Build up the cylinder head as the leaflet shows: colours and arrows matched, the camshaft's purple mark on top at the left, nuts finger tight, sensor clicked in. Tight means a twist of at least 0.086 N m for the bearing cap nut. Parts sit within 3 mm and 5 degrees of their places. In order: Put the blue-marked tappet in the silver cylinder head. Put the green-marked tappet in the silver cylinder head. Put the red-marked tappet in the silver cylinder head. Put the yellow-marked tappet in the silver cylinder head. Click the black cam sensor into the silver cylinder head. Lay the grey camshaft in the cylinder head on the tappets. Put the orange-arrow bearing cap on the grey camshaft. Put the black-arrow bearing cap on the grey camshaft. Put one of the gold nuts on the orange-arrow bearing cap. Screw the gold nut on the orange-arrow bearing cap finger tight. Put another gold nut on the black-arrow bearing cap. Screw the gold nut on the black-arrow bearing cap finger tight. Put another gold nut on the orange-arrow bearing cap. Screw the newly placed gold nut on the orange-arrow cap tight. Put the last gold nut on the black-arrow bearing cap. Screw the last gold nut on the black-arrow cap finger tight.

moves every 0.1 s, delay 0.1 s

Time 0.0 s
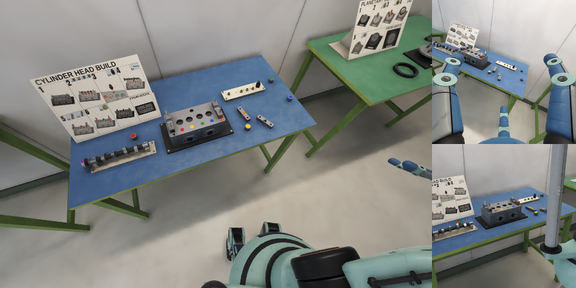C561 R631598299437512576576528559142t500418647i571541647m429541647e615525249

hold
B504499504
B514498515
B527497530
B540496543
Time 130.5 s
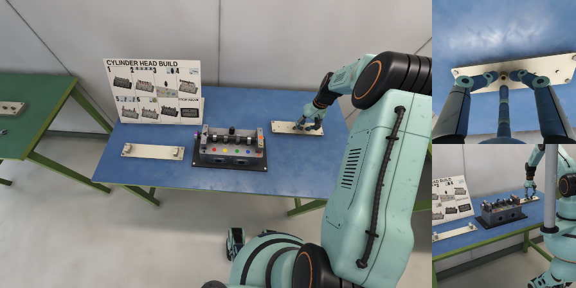C561 R610673372499600500426500568023t500480646i517510646m483510646e585556310

hold
hold
hold
Rt500504500i496498500m504498500
hold
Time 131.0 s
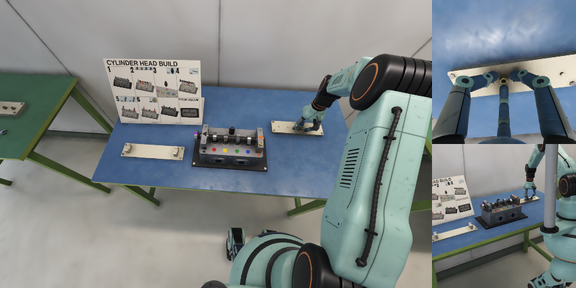C561 R610675372500600500426500567022t500481646i516509646m484509646e585557310

Rt500504500m504498500
Rt500504500i496498500m504498500
Rt500504500i496498500m504498500
Rt500504500i496498500m504497500
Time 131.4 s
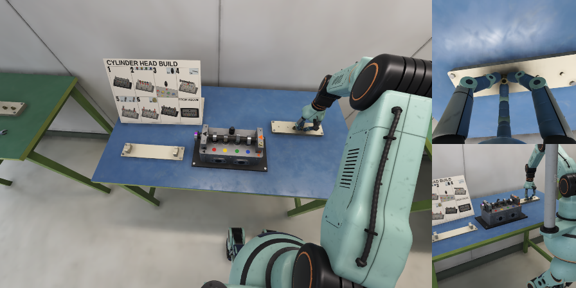C561 R610675372500600500426500567013t500486646i513507647m488507647e585557310

Rt500501500i498499499m502499499
Rt500503498i494497497m505496497
Rt500507496i490494494m509494494
Rt500508496i489494494m510494494
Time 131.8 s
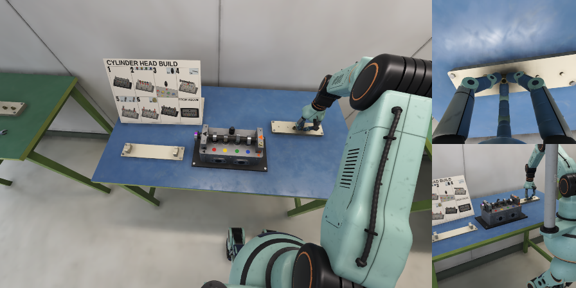C561 R610675372500600500426500567010t500487646i511506646m489506647e585557310

R498493500500497500500i490495494
R495479499500491500500
R485469497500483500500
R470467495500476500500
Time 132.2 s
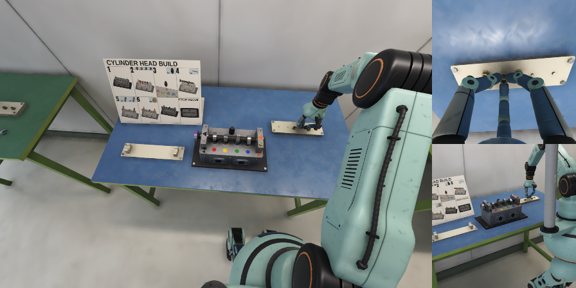C561 R607667371500600500418500557009t500487646i511506646m490506646e583550308

R459470494500472500500
R454473493500469500500
R452477492500469500500
R451479492499470501500
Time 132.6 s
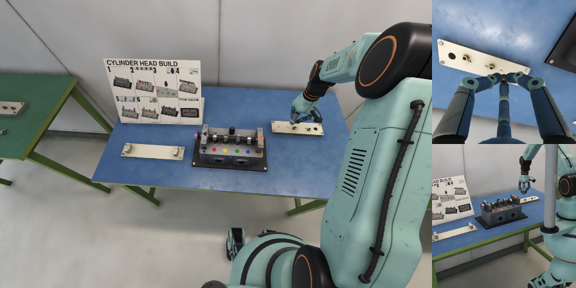C561 R590656368501600501402500521009t500487646i511506646m490506646e575541303

R450480492499470501500
R450482493499470501500
R449483492500470501500
R450484492500470501500
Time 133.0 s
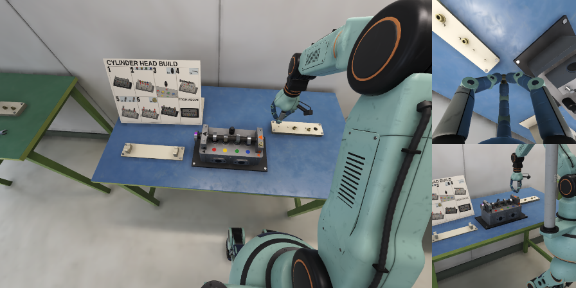C561 R568648365500600500403500475009t500487646i511506646m490506646e564532298

R450485492500470500500
R449486492499470500500
R448486492499470501500
R449487492499470501500
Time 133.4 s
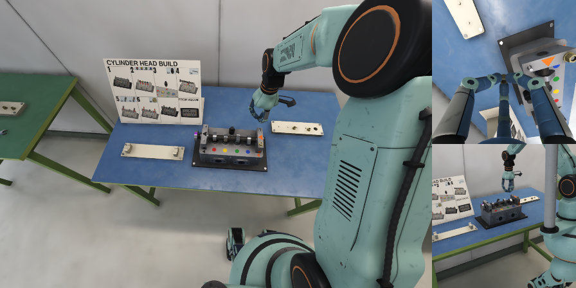C561 R546641361501600500424501435009t500487646i511506646m490506646e554527293

R448487492500469501500
R448489492500470501500
R448490492500470501500
R447490492499470501500
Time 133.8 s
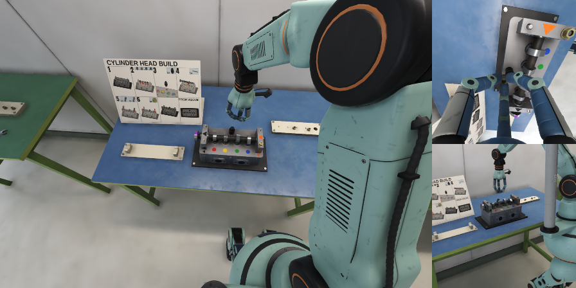C561 R520635357500600500467501406009t500487646i511506646m490506646e543524289

R448492492499470501500
R449495492500470501500
R454500492500472501500
R465507494500474500500
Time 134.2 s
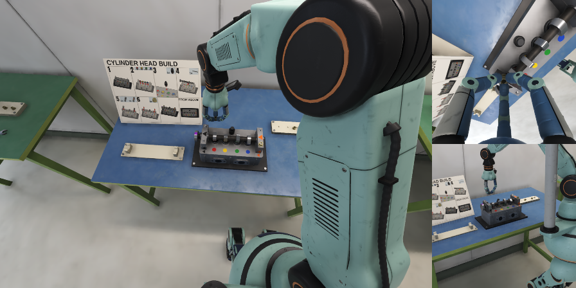C560 R498633353500600500511500401009t500487646i511506646m490506646e533526288

R480510497500481500500i491496495m509493494
R492506499
R498501500500498501500
R500500500500500501500
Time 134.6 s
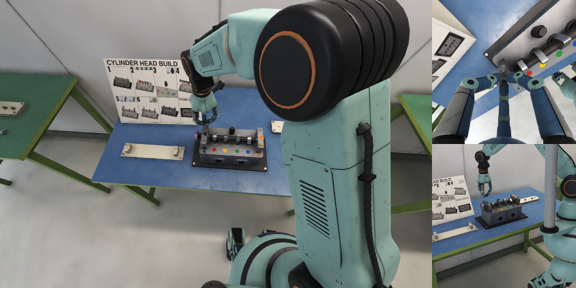C561 R492636352501600500528500404009t500487646i511506646m490506646e530528289

hold
R500504500
R499510499
R499513499
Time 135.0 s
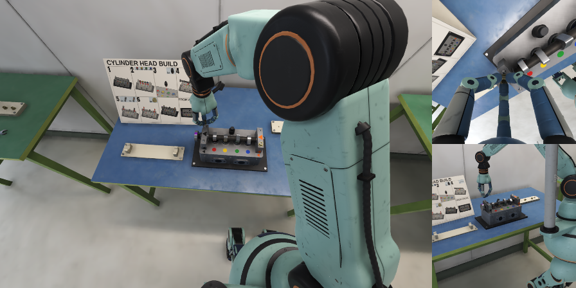C561 R492637352500600500528500404009t500487646i511506646m490506646e530528289

R499512500
R500509500t500508496m508494495
R500507500
R500504500500503500500
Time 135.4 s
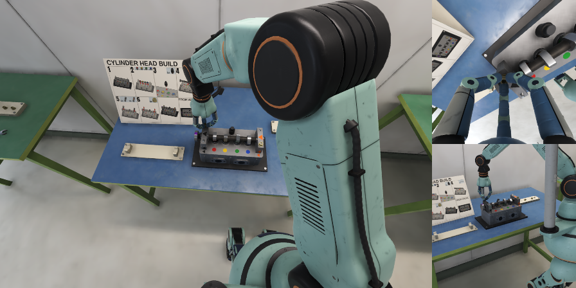C561 R492642352500600500528500404009t500487646i511506646m490506646e529530291

R500502500500508500500
R500501500500522500500
R500501500500540500500
R499501500500553499500
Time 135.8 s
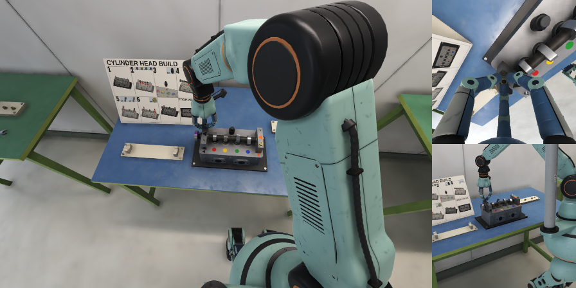C561 R492642352500600500504500400008t500488646i511506646m490506646e529531291

R499501500500556499500
R499501500501557500500
R500501500501557500500
R500501500500556500500
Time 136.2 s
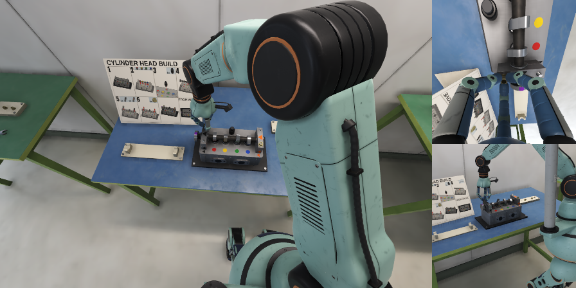C560 R492642353500600501421500438008t500488646i511506646m490506646e529531291

R499501500500557499500
R499501500500557499500
R500501501500557500500
R500501501500556500500
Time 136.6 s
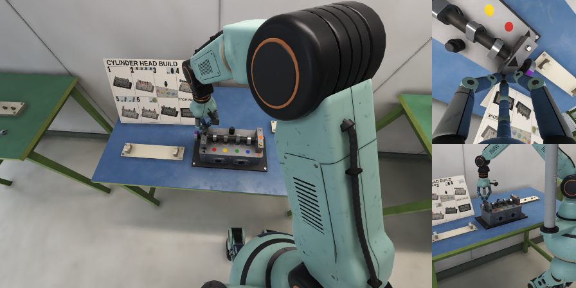C561 R492642353500600500402500520008t500487646i511505646m490506646e529531292

R500501500500556500500
R500501500501557500500
R500501500501556499500
R500501500500556499500
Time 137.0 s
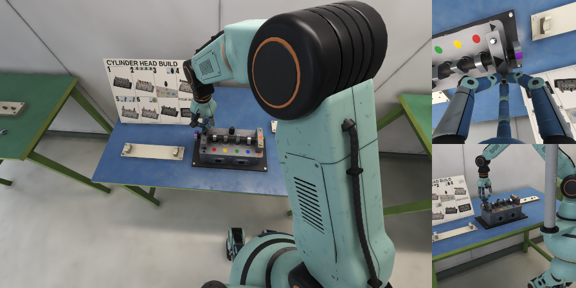C561 R492642353500600500441500581008t500487646i511505645m490506646e529531292

R500501500500557500500
R500501500500557500500
R500501500501557500500
R500501500501558499500
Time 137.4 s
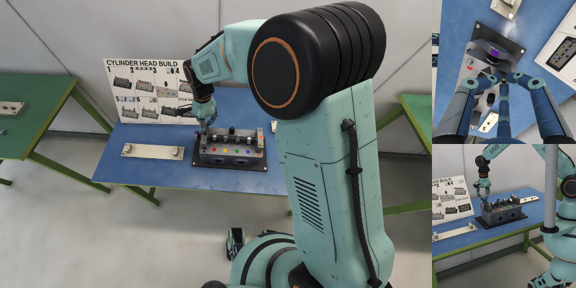C561 R492643353500600500533500594008t500488646i511506645m490506646e529531292

R500500500500557499500
R500501500500556500500
R500501500501557500500i490497496
R500500500501556499500
